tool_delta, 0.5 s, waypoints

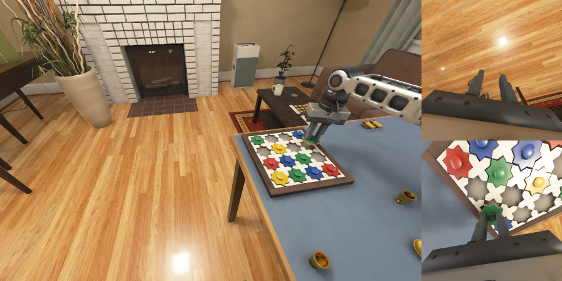R 373 384 446, 0 100 0, -98 0 18, 20. L -664 349 167, 0 100 0, 39 0 92, 34. Base. Camera 449, 0 67 74, 100 0 0

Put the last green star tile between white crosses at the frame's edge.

R501500509500500500480 L500500500500500500500 B500500500
